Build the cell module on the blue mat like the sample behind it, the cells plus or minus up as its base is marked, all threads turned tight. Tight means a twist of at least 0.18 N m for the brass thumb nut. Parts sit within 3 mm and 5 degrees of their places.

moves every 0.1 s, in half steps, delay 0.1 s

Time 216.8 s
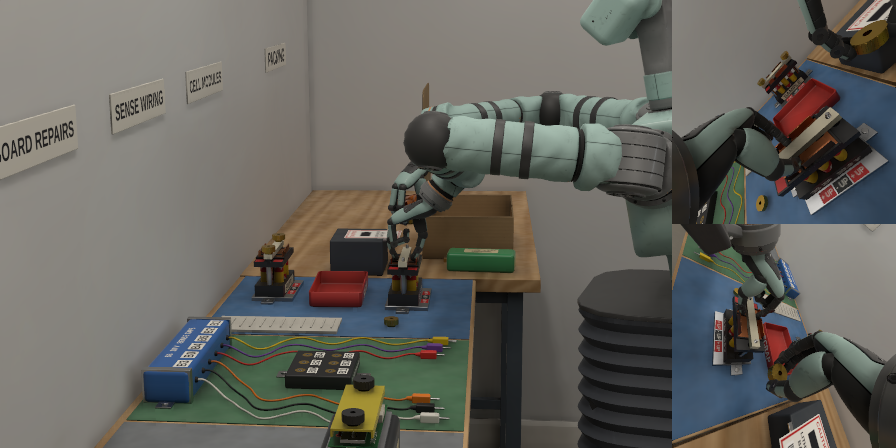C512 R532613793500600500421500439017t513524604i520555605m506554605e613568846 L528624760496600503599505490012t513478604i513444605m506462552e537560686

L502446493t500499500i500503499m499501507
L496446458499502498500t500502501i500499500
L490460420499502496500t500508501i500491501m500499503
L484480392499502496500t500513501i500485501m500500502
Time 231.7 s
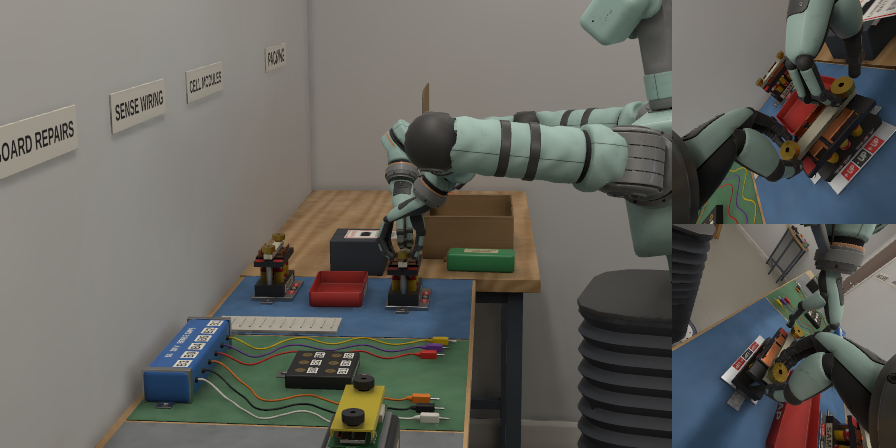C512 R530620777500600500507500400024t512522604i520558606m506558605e593577826 L527621751501600501600499496024t513479604i519443605m505442605e537555679

R505496496500458500500t501505499i500497499m500498499 L502494499498458501500i501500500m501500500
R504496499503516500500t501512497i499494498m499496498 L503496498497516500500t501491498i500503499m500503499
R504498502503572500500t501512496m500496498 L504498499497572500500t502482494i499507497m500507497
R504498502503606500500t502513496i499493498m500494498 L504498499500604500500t502477492i498510497m499509496
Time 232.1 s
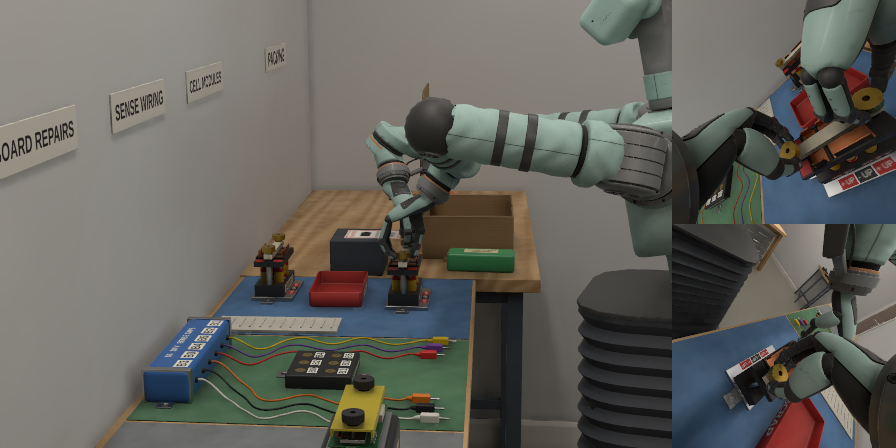C512 R530620777500600500500500400018t512525604i520556605m505556605e595577827 L527620751501600500599499489018t514476604i520445604m505445604e537556677

R503496500501616502500m500494498e551468569 L502496496500616500500
R502496499498616501500 L499496496500616500500t501479492i499510497m500510496
R503496500498610501500i498492498 L499496496503612500500i499512497m500511496
R504496499498606501500t502510497i498493498m500496498 L498496497503608500500t500482493i499511497
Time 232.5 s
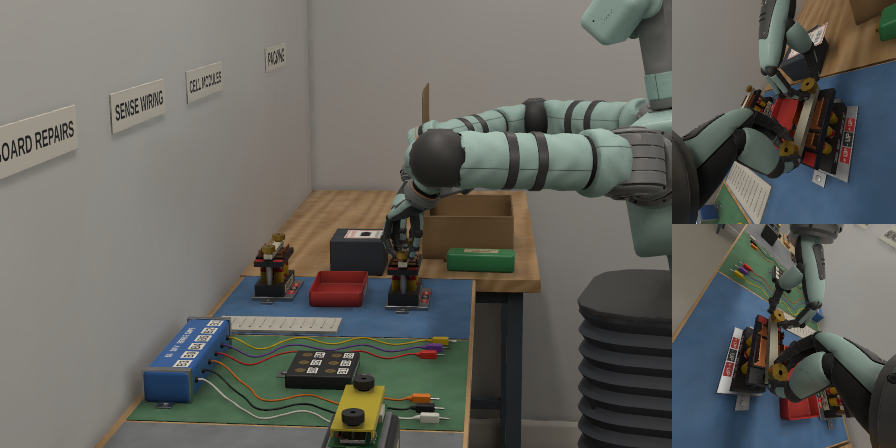C512 R530620777501600501431501428017t512526604i521557605m505555605e603570838 L528620750501600498565498424016t515474603i520445604m505445604e537563662

R503496498498606501500t502509497 L499496498500606500500t499484495i498510498m500510497
R502496499500606500500t501506498i499495499m500498499 L497496500500606500500t499489497i499506498m500506498e498544504
R500496497500610500500t500502500i500499500m500499500 L498496501502610499500t500496499i500502499m500502499
R499496498501592502500t500499500i500501500m500501500 L500496500503594498500t500499500i500499500m500499500
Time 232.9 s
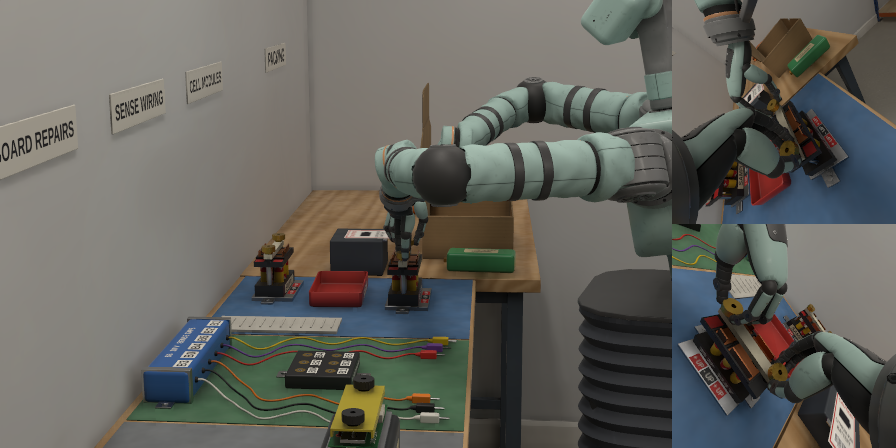C512 R531620777501600500400501500018t512525604i520556605m505555604e601560835 L527620750500600498490498401017t515475604i520445605m505445604e538568656

R500496497501510502500i500502500m500502501 L500496500504510499500t500500499i500498500m500498500
R503496498500428500500t502500499i500503500m500503500 L500498500501426502500t499501499i500498500m500498500
R506498501499396498500t502500499i500504500m500504500 L503496500498396501500t499502500i500498500m500497500
R505498504498390501500t501499500m500503500 L506496501501394502500t500502500i500498500m500498500
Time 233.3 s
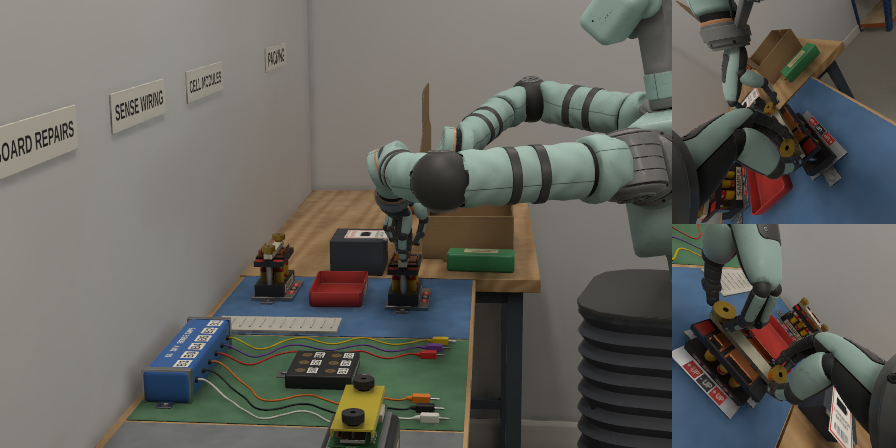C512 R531620776501600501400501491023t512522604i520559605m505557604e600559833 L527621750500600498500498400021t515476603i521442605m505442605e538570657

R501496502498392501500 L504496502503396500500
R498496501497394500500t500498501 L501496502503394500500t500502500m500501500
R497496500497392500500t500498501m500501501 L501496502501390502500t499503500m501500500
R500496500496388501500t500499501i500499500m500500501 L501496502500386500500t498502501i499501500
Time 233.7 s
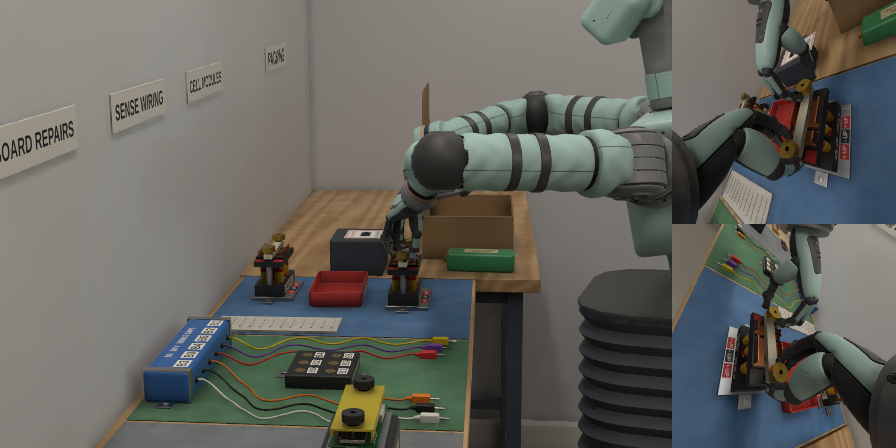C512 R530620777501600502438502421027t512521604i520561605m505559605e603567838 L527621750501600499572499431025t515478604i521440605m505441605e538563659

R502496499496384501500t501503500i500495500m500496500 L501496502500384500500t498500501i499502500m500502501
R504496495498384501500m500495500 L501496502498384501500t499494500i499503500m500503500
R504496495498418501500i500495500 L500494500500418503500t500498500i500502500m500502500
R503496498500466500500t500504499i500499499m500499499 L502494499498466504500t500495499i500502500m500502499
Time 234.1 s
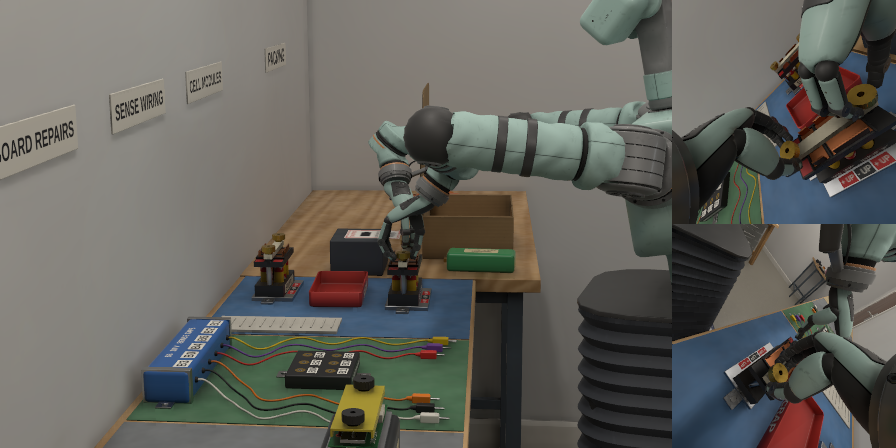C512 R530620777500600499518499402022t513522604i520557605m505557605e593576825 L527621751501600501600499507022t513478604i520443605m505443605e536557679

Rt501512497i499496499m500496498 Lt502486496i499506499m500506498
Rt502521493i499492497m500491496 Lt503476492i499510497m499510496
Rt502523491i499490497m500490496 Lt503477492i499510497
R503496498503536500500t502522492i499490497m499489496 L502496499500534497500i499510497m499509497
